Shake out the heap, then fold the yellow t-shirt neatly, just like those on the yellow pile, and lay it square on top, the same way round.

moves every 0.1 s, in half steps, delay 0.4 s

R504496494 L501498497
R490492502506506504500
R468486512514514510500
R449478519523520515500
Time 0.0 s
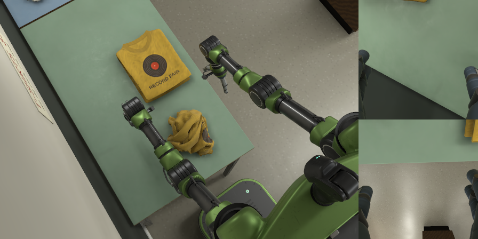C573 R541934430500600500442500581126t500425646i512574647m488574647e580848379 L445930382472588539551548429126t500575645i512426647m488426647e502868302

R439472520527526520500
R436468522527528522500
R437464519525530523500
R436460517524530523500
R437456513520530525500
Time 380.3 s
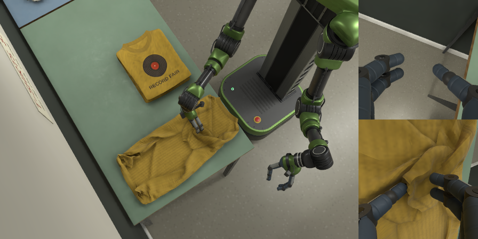C573 R518970380533581452545441433030t500476645i512523647m488523647e555916468 L599919304456573448423500564040t500529645i512473647m488472647e646930391

Rt500505500i500495500m500495500
Rt500505500i500495500m500495500
Rt500505500i500495500m500495500
Rt500505500i500495500m500495500
Rt500505500i500494500m500495500
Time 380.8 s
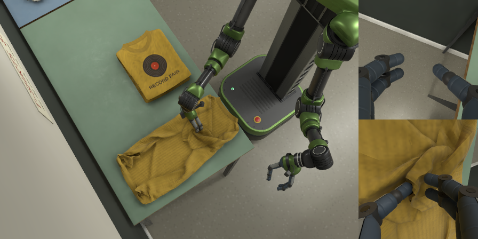C573 R518970380533581452545441433015t500484645i512516647m488516647e555916468 L599919304456573448423500564040t500529645i512473647m488472647e646930391

Rt500505500i500494500m500495500
Rt500505500i500494500m500495500
Rt500505500i500494500m500494500
Rt500506499i500493499m500494499
Rt500503499i500495499
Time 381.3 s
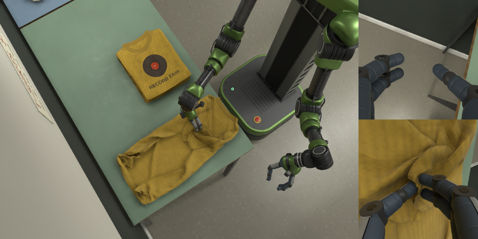C573 R518970380533581452545441433000t500491646i512508647m488509647e555916468 L599919304456573448423500564040t500529645i512473647m488472647e646930391

Rt500513493i500488494m500490495
Rt500522488i500482491m500483492
Rt500527484i500478488m500480489
Rt500526485
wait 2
R504482500495502498500
R510468498492506496500
R514456497489508493500
R516454498489510493500
R518452497488510492500
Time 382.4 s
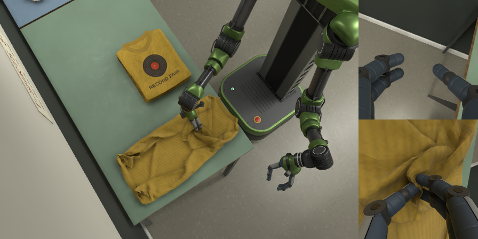C573 R518970380533581451545441433000t500494646i512505648m488505647e555916468 L599919304456573448423500564040t500529645i512473647m488472647e646930391

R518452496486510492500
R518450496486508492500
R516454496489508493500
R512466498492506495500
R506480500
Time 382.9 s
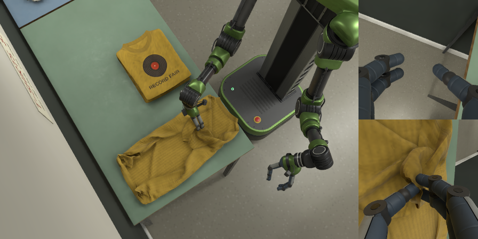C573 R520962379533576444539435435000t500494646i512505648m488505647e556918470 L599919304456573448423500564040t500529645i512473647m488472647e646930391

hold
hold
hold
hold
R504496500
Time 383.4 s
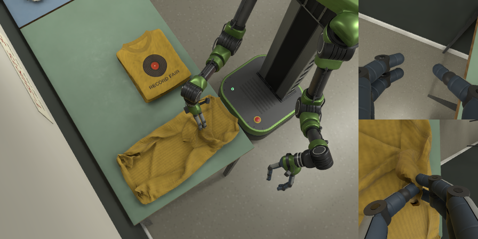C573 R523955378533571438533429438000t500494646i512505648m488505647e557920472 L599919304456573448423500564040t500529645i512473647m488472647e646930391

R518486491497502499500
R535472480497504499500
R549462471495506498500
R556458466495508498500
R558456466494508496500
R558458466494508496500
R554466463495508498500
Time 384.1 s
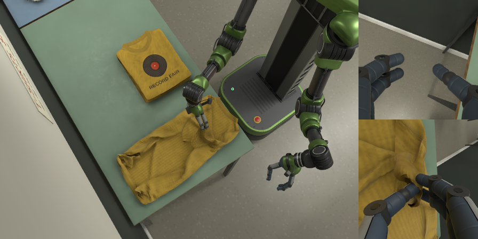C573 R526952376533570437532429438000t500494646i512505648m488505647e558920472 L598919304456573448423500564040t500529645i512473647m488472647e646930391

R551474460495506498500
R549480458496506500500
R548484457496506500500
R548486457496506500500
R548486457497506499500
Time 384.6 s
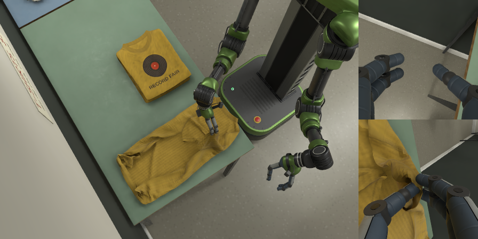C573 R538944367530567432527426439000t500494646i512505648m488505647e563919468 L599919304456573448423500564040t500529645i512473647m488472647e646930391

R548484457497506497500
R548486457497506499500
R545498455497506499500
R543510456500506500500
R542520457503504501500
